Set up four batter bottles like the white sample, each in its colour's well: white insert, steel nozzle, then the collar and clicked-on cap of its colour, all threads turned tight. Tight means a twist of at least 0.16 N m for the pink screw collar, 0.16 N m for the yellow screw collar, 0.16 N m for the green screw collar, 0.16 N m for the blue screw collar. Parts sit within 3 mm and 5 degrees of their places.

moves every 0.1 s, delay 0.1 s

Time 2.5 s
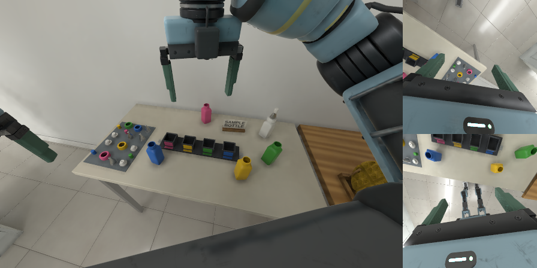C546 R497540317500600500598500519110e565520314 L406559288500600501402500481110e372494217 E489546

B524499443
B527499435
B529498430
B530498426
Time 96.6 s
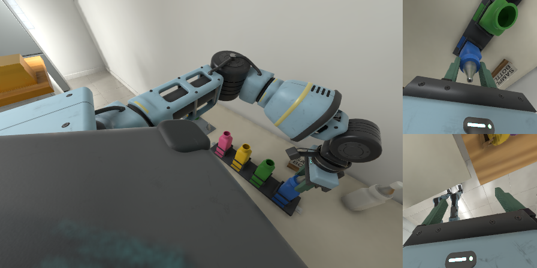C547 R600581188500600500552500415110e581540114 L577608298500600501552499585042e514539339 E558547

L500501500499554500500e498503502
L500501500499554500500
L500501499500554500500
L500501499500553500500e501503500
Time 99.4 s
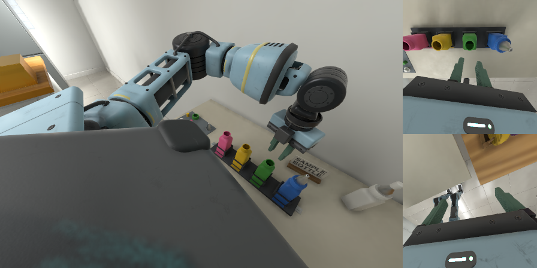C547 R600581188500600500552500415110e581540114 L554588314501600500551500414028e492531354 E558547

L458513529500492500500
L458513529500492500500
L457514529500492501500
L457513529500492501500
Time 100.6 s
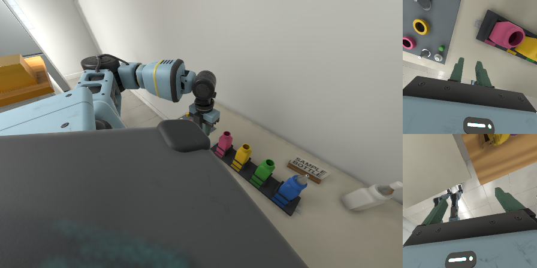C547 R600581188500600500552500415110e581540114 L498606353501600499579499439028e424545357 E558547

L458513530501492500500e462508477
Re500503501 L458512530500492500500e466509477
L458512529500492500500e471507479
L458512529500492500500e475504480
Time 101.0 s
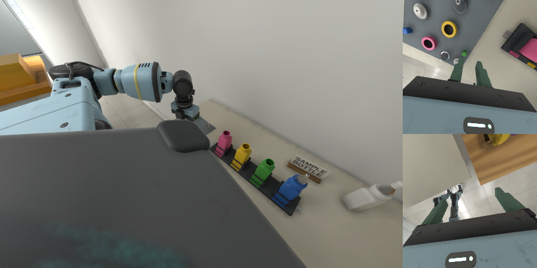C547 R600580188500600500552500415110e581541114 L479610366501600500587499450028e407548347 E558547

L457514529500492501500e478504481
L457513529501492501500e482504483
L458513529501492500500e485502485
L458513529500492500500e490502489
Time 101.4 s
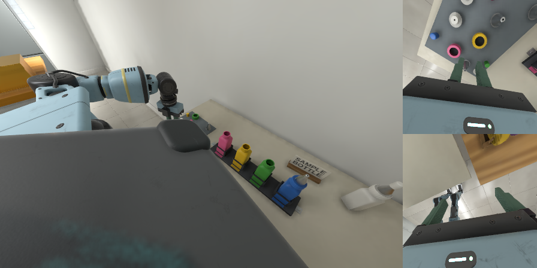C547 R600581188500600500552500415110e582541115 L461617379500600500592500461028e397550339 E558547

L458513529500491500500e493502492
L462512527500492500500e494502493
L469509522501494501500
L479506514501496501500
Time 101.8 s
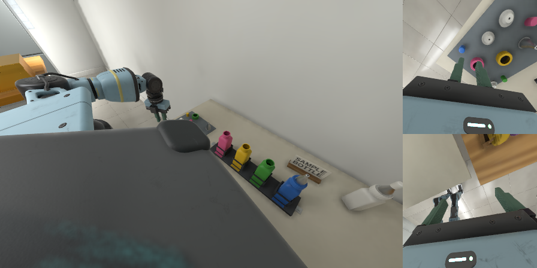C547 R600581188500600500552500415110e581540114 L442622392500600500596500473028e393550335 E558547

L491502506
hold
L501500500
hold
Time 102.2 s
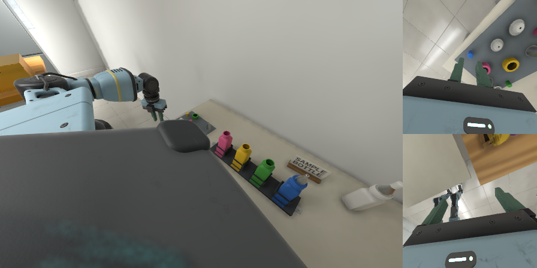C547 R600581188500600500552500415110e581540114 L439623394500600500597500475028e393550335 E558547

L501509500
L500524500
L500532500
L500532500e507503508
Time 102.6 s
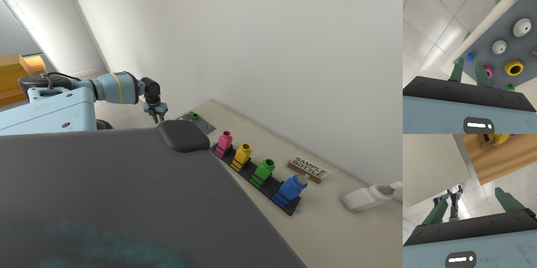C547 R600581188500600500552500415110e581540114 L439630394500600500597500475028e394550336 E558547

L500523499e505505506
hold
L500501500
hold
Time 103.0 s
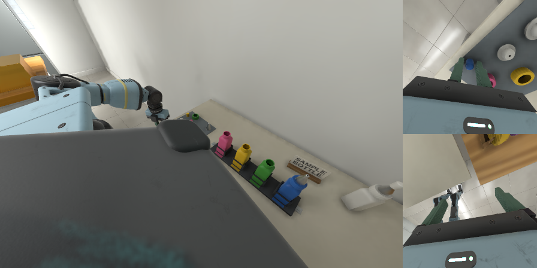C547 R600581188500600500552500415110e581541114 L440638394500600500597500475028e397552338 E558547

hold
L500500500
L500500500500500500472
hold
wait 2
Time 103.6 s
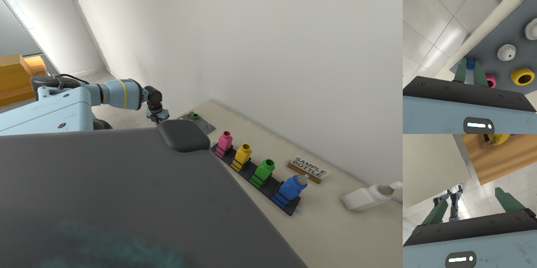C547 R600581188500600500552500415110e581541114 L440638394500600501597500475017e396552338 E558547

L501498499
L506485496
L513472491500499500500
L525473483500497500500
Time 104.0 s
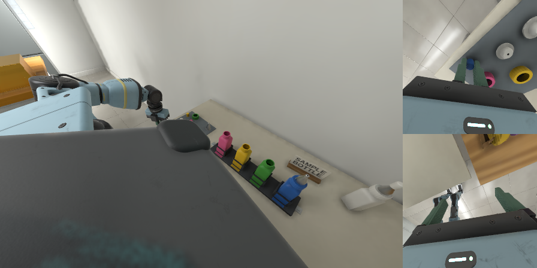C547 R600581188500600500552500415110e581541114 L441635393500600501597500475017e396551337 E558547

L536480476500496500500e503500503
L542485472499495500500e505502506
L543487471499495500500
L542487471500495500500
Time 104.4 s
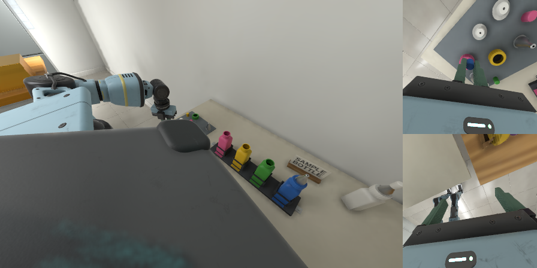C547 R600581188500600500552500415110e581541115 L455626383500600500598500480017e396551338 E558547

L542487471500495500500
L542486471500495499500
L542486471500495499500
L542486471499495500500
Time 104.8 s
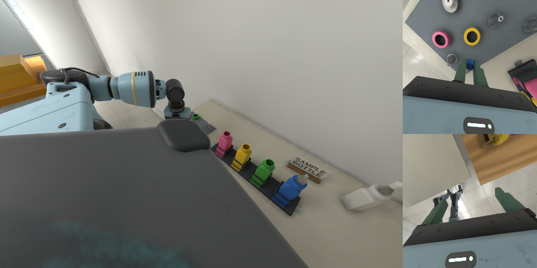C547 R600582188500600500552500415110e582541115 L474620371500600501599500488017e403549344 E558547

L542487471499495500500
L542487471500495500500
L542486471500495499500
L542486471500495499500
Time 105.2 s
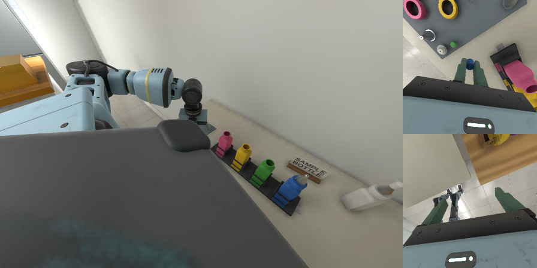C547 R600582188500600500552500415110e582541115 L492614358500600501600500495017e416547354 E558547

L542486471500495500500
L542487472500495500500e548488516
L542487471500495500500e552485512
L542486472500495500500e552486508
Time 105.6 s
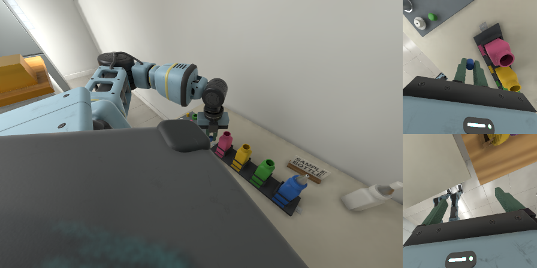C547 R600581188500600500552500415110e581540114 L510607345500600501600500502017e436543361 E558546

L542486471499495499500e551488504
L542488471499495499500e552488500
L542486471500495499500
L542485471500495500500
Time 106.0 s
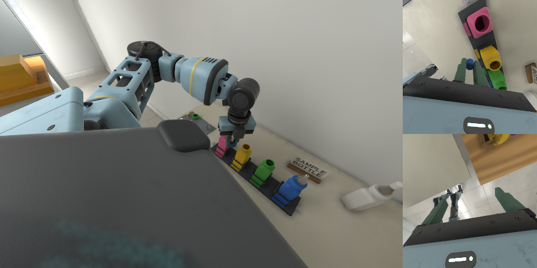C547 R600581188500600500552500415110e582541114 L529602332500600500599500510017e459537363 E558547

L542487471500495500500
L542487471500495500500
L542486471500495499500e547487482
L542486471500495499500
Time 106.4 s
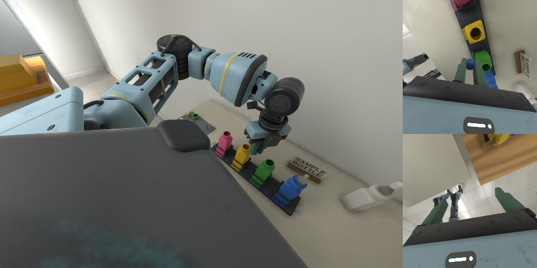C547 R600581188500600500552500415110e581541115 L547595319499600500598500518017e482533358 E558547

L542486471500495499500
L542487471500495500500
L540487472500496500500
L534489476500496499500e531494475
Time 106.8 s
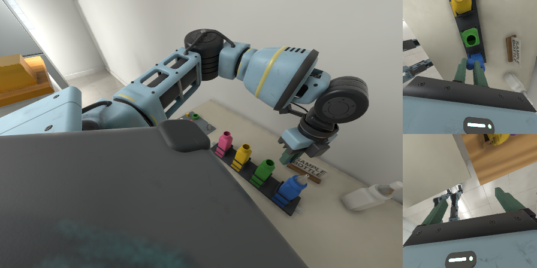C547 R600581188500600500552500415110e582541115 L566589306500600500597500526017e502529348 E558547

L526491482500497499500e523494479
L514495491e512495488
L504498498e504498496
hold
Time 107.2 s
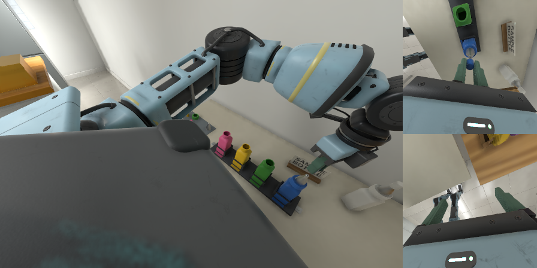C547 R600581188500600500552500415110e581541115 L577585298500600500596500529017e512526339 E558547

hold
hold
hold
L500514499
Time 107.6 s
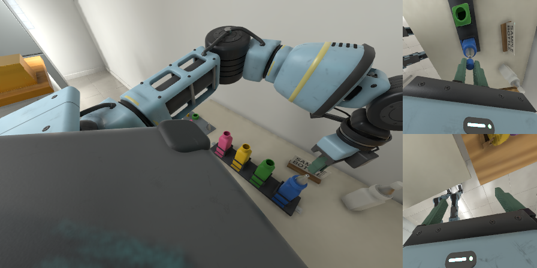C547 R600581188500600500552500415110e581540114 L577585298500600500596500529017e512527339 E558547

L501526499
L501526499
L501517500
L500509500
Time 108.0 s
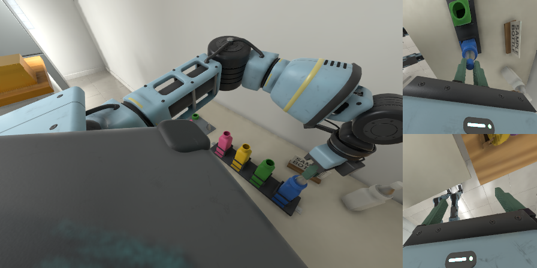C547 R600581188500600500552500415110e581541114 L577594298500600500596500529017e513531339 E558547

hold
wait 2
L499506500
L499510500
L499513500
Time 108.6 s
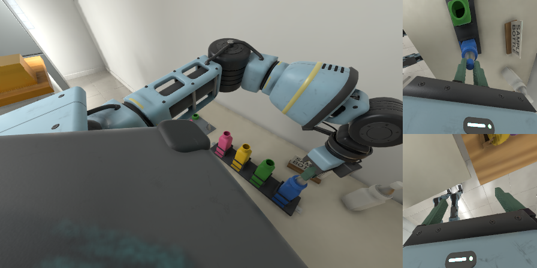C547 R600581188500600500552500415110e582541115 L578595298501600500596499529017e513532339 E558547

L499515501
L500515501
L499514501
L499508500
